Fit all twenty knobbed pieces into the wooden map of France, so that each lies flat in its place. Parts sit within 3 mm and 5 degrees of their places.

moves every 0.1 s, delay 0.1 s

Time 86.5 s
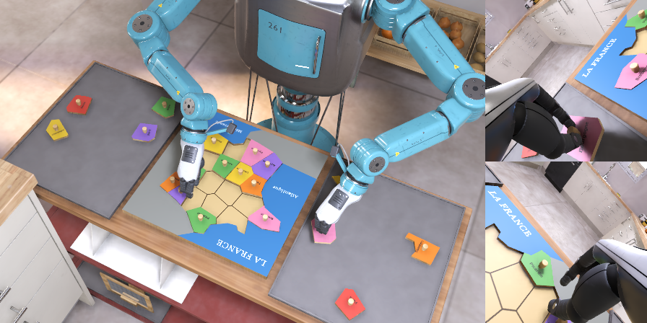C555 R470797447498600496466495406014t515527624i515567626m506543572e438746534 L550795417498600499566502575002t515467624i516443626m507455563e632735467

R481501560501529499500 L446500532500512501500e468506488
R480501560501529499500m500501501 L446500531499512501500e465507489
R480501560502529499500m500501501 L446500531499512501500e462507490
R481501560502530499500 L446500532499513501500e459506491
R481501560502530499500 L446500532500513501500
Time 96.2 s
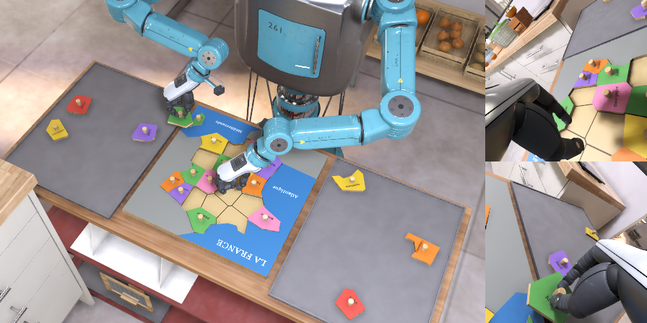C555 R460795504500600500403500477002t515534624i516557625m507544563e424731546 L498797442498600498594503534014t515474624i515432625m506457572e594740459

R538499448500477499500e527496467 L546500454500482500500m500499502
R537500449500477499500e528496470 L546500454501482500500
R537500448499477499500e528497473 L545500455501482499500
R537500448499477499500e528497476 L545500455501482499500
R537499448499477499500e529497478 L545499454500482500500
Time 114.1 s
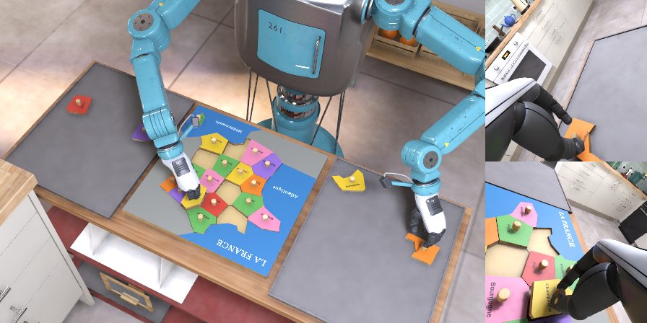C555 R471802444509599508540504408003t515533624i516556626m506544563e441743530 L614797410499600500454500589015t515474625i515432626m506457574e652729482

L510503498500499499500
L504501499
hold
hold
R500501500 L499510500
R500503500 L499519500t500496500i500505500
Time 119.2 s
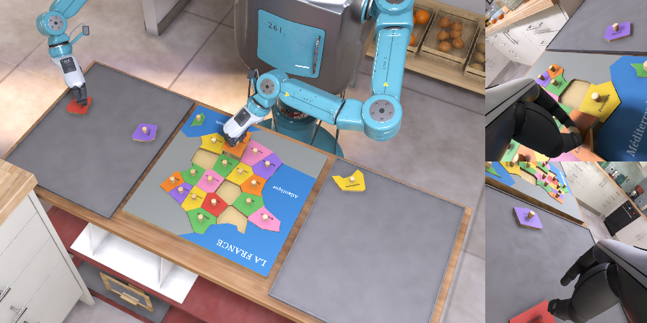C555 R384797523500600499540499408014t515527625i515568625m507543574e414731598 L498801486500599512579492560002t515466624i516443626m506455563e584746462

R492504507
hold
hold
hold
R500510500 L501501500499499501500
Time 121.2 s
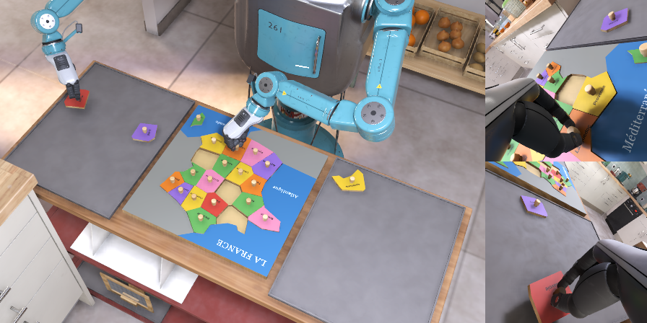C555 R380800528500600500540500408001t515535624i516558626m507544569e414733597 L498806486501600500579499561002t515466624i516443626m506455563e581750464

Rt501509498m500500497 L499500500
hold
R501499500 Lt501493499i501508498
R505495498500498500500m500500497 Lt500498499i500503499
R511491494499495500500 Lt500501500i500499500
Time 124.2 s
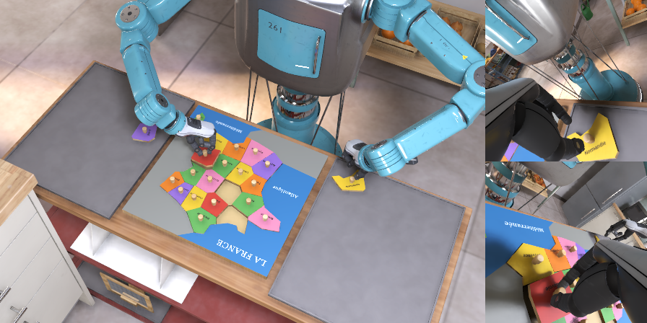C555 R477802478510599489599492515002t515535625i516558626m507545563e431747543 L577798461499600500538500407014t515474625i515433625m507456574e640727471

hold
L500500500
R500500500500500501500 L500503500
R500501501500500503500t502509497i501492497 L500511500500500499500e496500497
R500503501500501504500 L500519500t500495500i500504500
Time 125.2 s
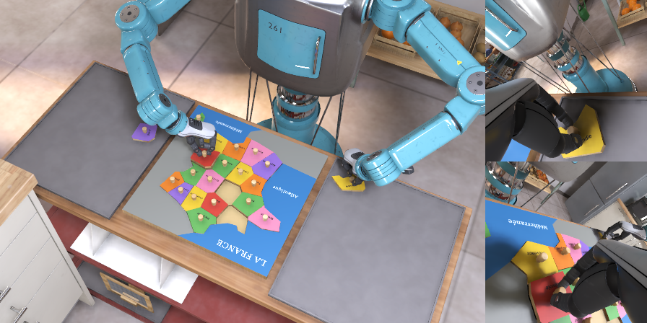C555 R476804479506599489599496514002t516535624i516559626m507545563e430747544 L578808461500600500536500407004t515467625i515439626m507456574e637730469

R501504499505499503500 Lt500499500i500502500
R501504498505500503500 Lt501496498i501504498m500500499
R501504498505500503500 L500499500t501492497i501508497m500500497
R501502498504500503500 L500494500
R501502498503500503500 L500487500t501492498m500500497
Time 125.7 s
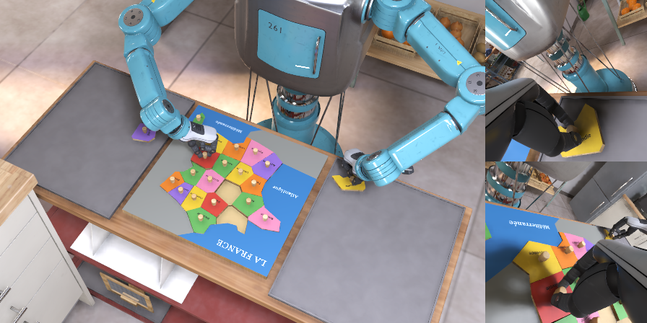C555 R476806478501600497599499514001t515536624i516559626m507545563e433747540 L578808461500600500536500407001t515465624i516441625m507456573e637730469

L500479500m500500497
L500477500m500500497
L500486500m500500497
hold
L500500500m500500497
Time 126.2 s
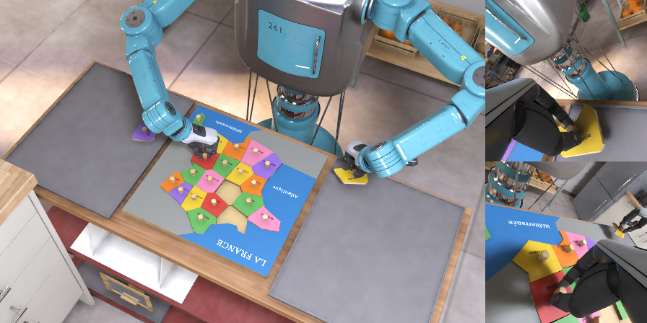C555 R477806478499600499599501514001t515536624i516559626m507545563e435746538 L578799461500600500536499407001t515465624i516441625m507456568e639727470

hold
Rt501506499i501494499 L499498500500499500500m500500497
Rt500501500i500499500 L494493498500495500500
Rt500499500i500501500 L486490494500488499500m500499497
Rt500499500 L471491489501475499500e493496495
Rt500498499i499502499 L459494484501464499500e490496493
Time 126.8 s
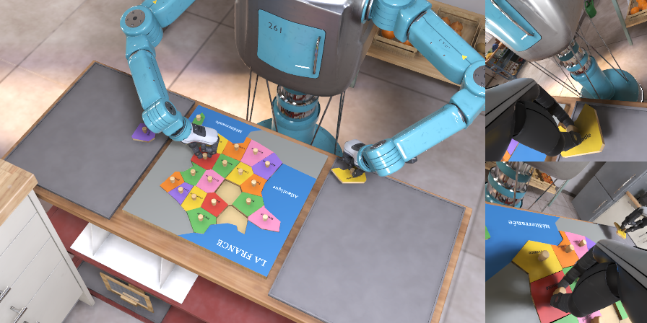C555 R477806478499600499599501514003t515534625i516560626m507545563e435746538 L575797459501600500544499410001t515465624i516441625m507456564e639727470

Rt500498500i499502500 L451497481500457498500e487497492
R500498500i500502500 L447499480499454498500e485497491
R498492501500502500500t500494500i500506500m500500502 L446499481499453498500
R495486503500507500500t500494500m500499507 L448500482499455498500
R489483506500516500500m500499505e480489520 L453499483498459499500
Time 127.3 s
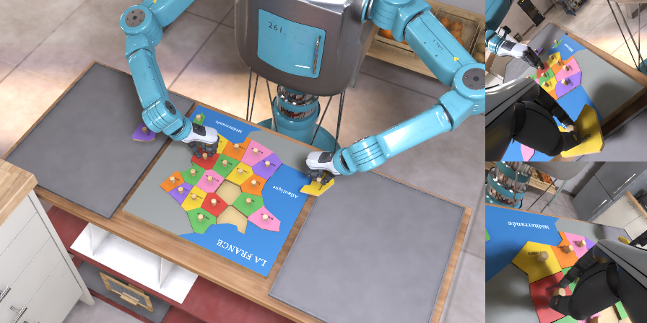C555 R477806478499600499599501514007t515532625i515563626m507545563e434746539 L553795451505600502590496458002t515465624i516441625m507455563e631725465

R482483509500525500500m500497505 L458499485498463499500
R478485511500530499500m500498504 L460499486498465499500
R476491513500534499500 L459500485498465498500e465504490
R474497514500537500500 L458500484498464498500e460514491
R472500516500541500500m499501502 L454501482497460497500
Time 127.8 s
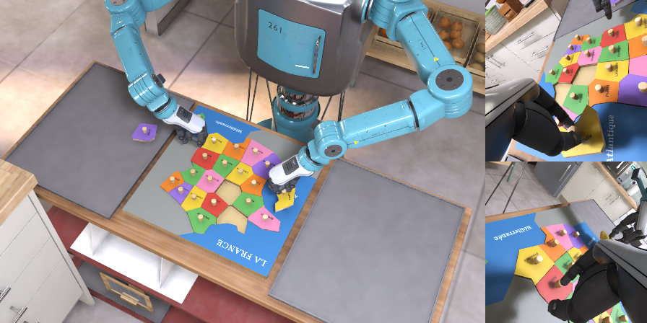C555 R467797483499600500595501468013t515526624i515568626m507542571e422741555 L527795442507600505594492533002t515465624i516441625m507455563e614721459

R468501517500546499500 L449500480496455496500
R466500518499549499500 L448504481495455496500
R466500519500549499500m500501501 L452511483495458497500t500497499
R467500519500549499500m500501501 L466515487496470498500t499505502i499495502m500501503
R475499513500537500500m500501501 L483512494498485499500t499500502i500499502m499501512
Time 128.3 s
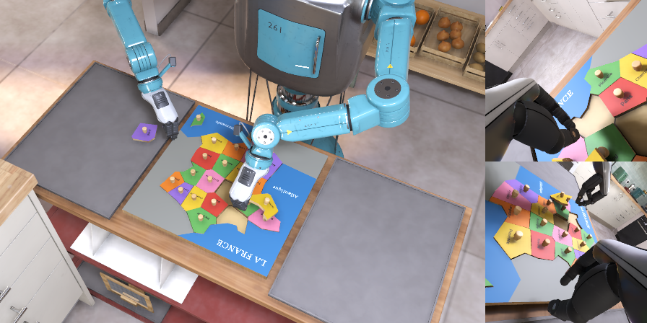C555 R450798492499600501540501408014t515526624i515568626m506543573e414736580 L502797432510599507544490589000t516459623i517446624m507455563e579728459

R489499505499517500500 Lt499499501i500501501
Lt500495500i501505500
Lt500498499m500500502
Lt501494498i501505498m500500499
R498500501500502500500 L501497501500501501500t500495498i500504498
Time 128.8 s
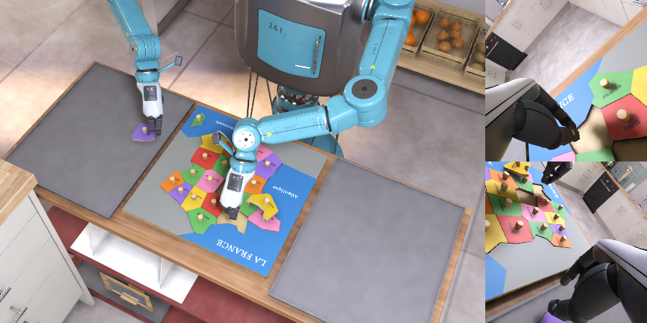C555 R444797496500600500508500400014t515526624i515568626m506543574e414736586 L498800431510599506532491594000t515459625i517446626m506456574e572731461

R493500504500506500500 L504490502499503502500t500503500i499497500
R485500508500511500500 L511485504497509504500t500512500i499489500m500500501
R476501513500518500500 L522484509493518508500t500515500i499487500
R475502513500520500500 L531488514490526512500i499489500
R481503510500515500500 L535494517488530513500
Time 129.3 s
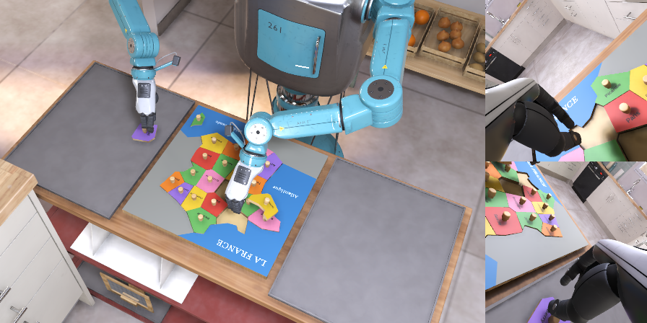C555 R437798499500600500491500400014t515526624i515568626m506543574e414735590 L502795432503600500545499589005t515468624i516439625m506456574e583728458

R489503506500509500500 L535499518486530513500
R495502502 L533501517485528511500e565508511
L529502515487524509500e551506513
L520501511491517506500e536506512
L511501506494510503500e520505508
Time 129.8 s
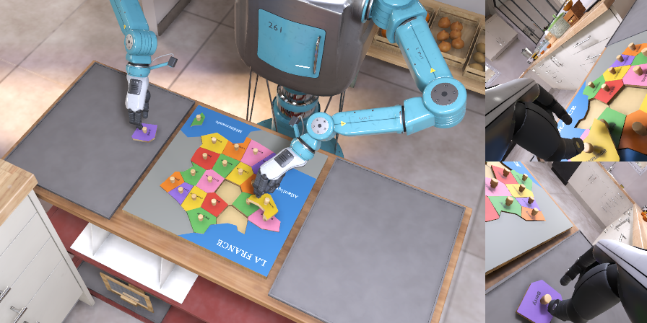C555 R432799502500600500476500403014t515526624i515568626m506543574e414735593 L519793440477595479580531552014t515473624i515433625m506456574e618730460

L504501502
hold
hold
hold
R500510500 L498509497
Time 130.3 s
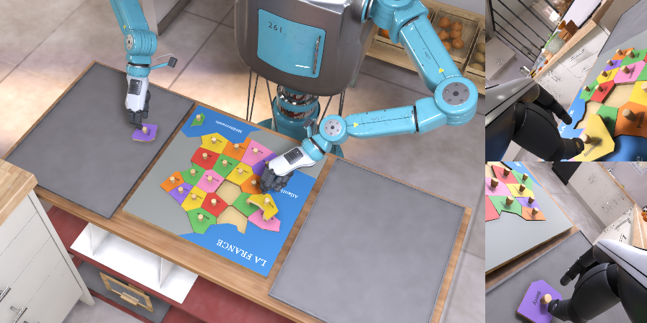C555 R432799502500600500476500403014t515526624i515568626m506543574e414735593 L521793442473593477583535543014t515474624i515433625m506456574e624732463

R500520500t500503500i499497500 L496518495t500498500i500503500
R500522499500500499500t500505500i500495500 L495521495t500495500i500505500
R500517500t500505500i500494500 L495516496
R500511501t500505500i500494500 L497510497t500496500i500505500
R500506500t500504500i500494500 L499505498t500497500i500505500
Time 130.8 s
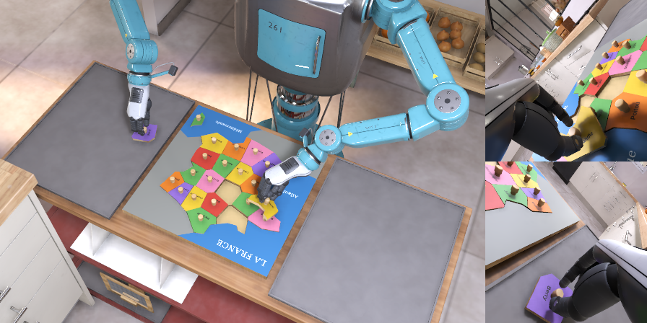C555 R432807502501600500476500403007t515531624i515563626m506543574e415738592 L519801440473593477583535544008t515469624i515437625m506456574e621737462

Rt500504500i501494500 Lt500497500i500505500
Rt500505500i501493500 Lt500497500i501505500
Rt501503499i501496499 Lt500501500i500502499
Rt501507498i501493497m500500498 Lt500497499i501505498m500500499
R500496501t501508497i501492496m500500497 L501496501t501493498i501508497m500500497
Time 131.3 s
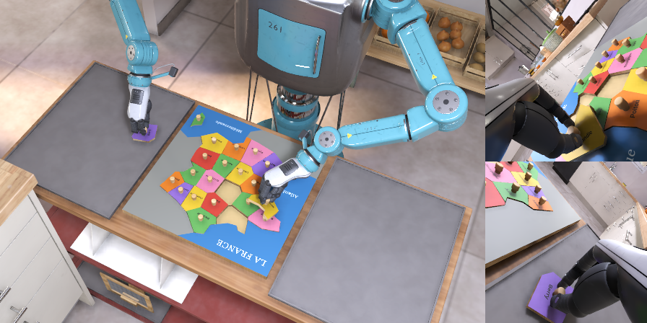C555 R432808502501600500476500403002t515533625i516558626m506544574e415738592 L519802439473593477583535544004t515468624i516442626m506456574e620738463

R500489500t500510497i501491497m500500497 L502490502t501492498i501506498
R500480500t501510497m500500497 L502481502t501492498i501506498m500500497
R500476500t501509498m500500497 L501477501m500500497
R500483500i502490497m500500497 L500483500m500500497
Lm500500497
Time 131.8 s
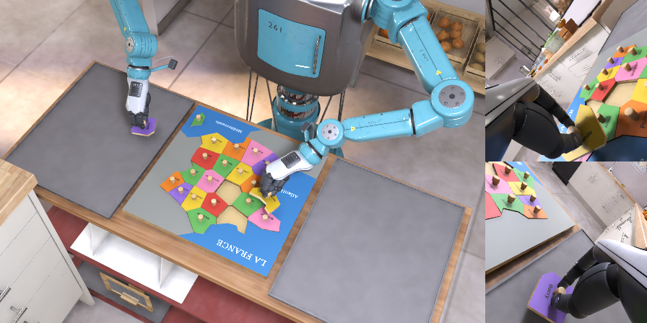C555 R432800502501600500476500403002t515534625i516558626m506544569e414736593 L520794440473593477583535544003t515467624i516443625m506456570e622734462

Rm500500497
Lm500500497
Ri501491497m500500497 L499500500500499500500
L494500498501496499500m500500497e488496495
Rm500500497 L485501494503491497500e476495491
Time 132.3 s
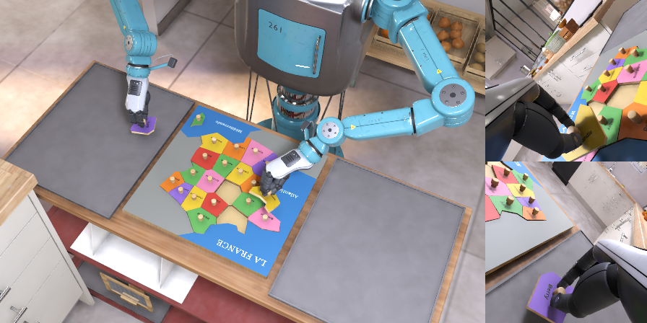C555 R432799502501600500476500403002t515534625i516557626m506544565e414735593 L519794440473593477582535545003t515467624i516443625m506456566e622733462

L472501487507482493500m500500497
L461503482510475490500
L455508481509472487500
L457514483508472486500
L470516489505480490500
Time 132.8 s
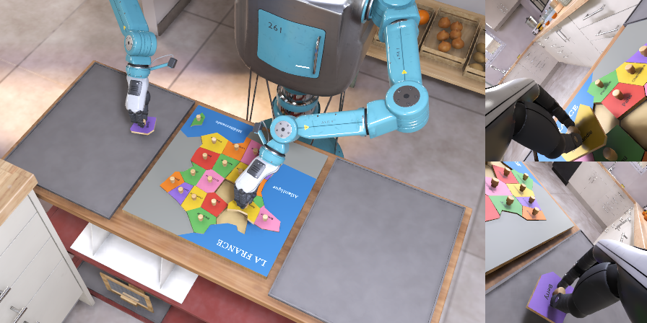C555 R432799502501600500476500403002t515534625i516557626m506544563e414735593 L505796433493598483566517573003t515467624i516443625m506456563e595731457

L485517495503490495500
L496511498
hold
hold
L500501500499500500500
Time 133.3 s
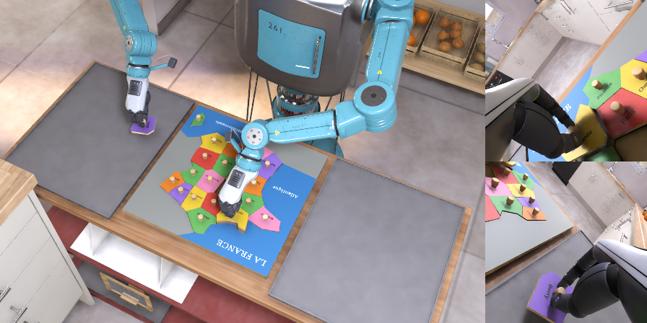C555 R432799502501600500476500403002t515534625i516557626m506544563e414735593 L497802430506599489552507585003t515467624i516443625m506456563e578734460

hold
L500500500
L500500500
L500501500
L500504500
L500505500
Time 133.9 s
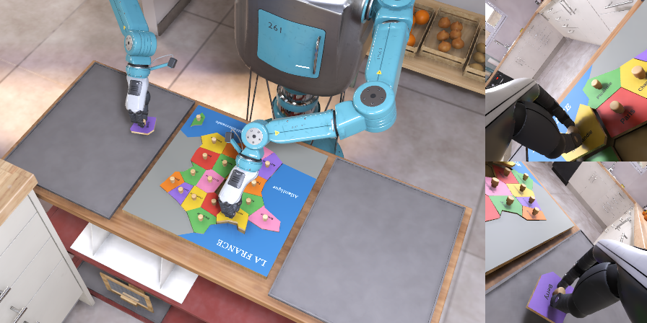C555 R432799502501600500476500403002t515534625i516557626m506544563e414735593 L497802430506599488552507585003t515467624i516443625m506456563e578734460

L500505500e498499500
L499503501
L499502503
L499503502503500501500
L500504499505500502500
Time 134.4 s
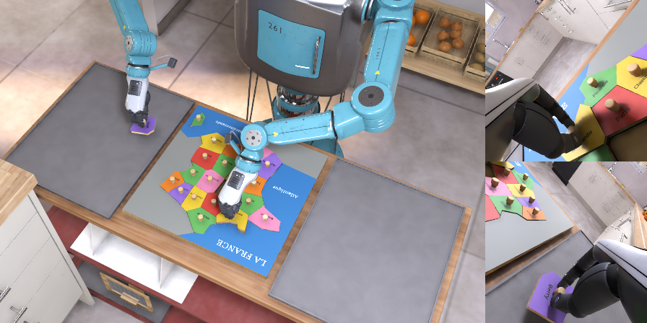C555 R432799502501600500476500403002t515534625i516557626m506544563e414735593 L497805431505599488552507585003t515467624i516443625m506456563e577735460

Rt502510497m500501500 L501504497506500502500
L501503497506500502500
L501502498505500502500
L501502498504500501500
hold
